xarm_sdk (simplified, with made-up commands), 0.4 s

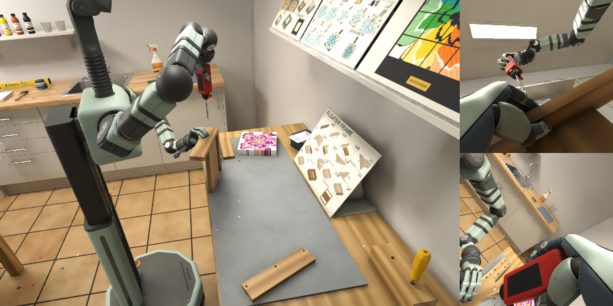R 399 -21 491, -2 14 -99, 9 99 14, 26, tips -15 17 97, 20 50 103, 5 62 105, -12 62 102. L 382 -16 231, 44 -90 0, 0 0 -100, 12, tips 10 -27 104, 14 -51 105, 2 -52 105, -11 -51 102. Base. Camera 154 -1069 816, 26 81 -53, 94 -35 -7
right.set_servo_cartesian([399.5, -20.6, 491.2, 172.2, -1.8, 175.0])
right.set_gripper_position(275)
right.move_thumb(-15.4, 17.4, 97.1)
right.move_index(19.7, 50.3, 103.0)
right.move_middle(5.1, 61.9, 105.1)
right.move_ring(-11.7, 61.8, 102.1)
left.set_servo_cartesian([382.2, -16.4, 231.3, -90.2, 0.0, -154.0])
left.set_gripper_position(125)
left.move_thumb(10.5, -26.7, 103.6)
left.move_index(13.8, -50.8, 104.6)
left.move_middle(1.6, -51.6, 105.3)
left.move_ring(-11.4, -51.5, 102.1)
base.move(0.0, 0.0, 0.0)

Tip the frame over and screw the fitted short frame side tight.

right.set_servo_cartesian([385.5, -47.6, 443.0, 171.9, -1.7, 173.2])
right.set_gripper_position(120)
right.move_thumb(7.6, 63.4, 79.1)
right.move_index(16.9, 30.2, 92.5)
right.move_middle(3.7, 43.6, 98.1)
right.move_ring(-9.3, 52.8, 100.1)
left.set_servo_cartesian([381.4, -16.6, 231.4, -90.3, -0.2, -154.0])
left.set_gripper_position(0)
left.move_thumb(16.9, -60.5, 84.8)
left.move_index(16.9, -30.5, 95.5)
left.move_middle(2.8, -43.0, 101.6)
left.move_ring(-11.1, -47.6, 101.2)
base.move(-0.1, -0.1, 0.0)
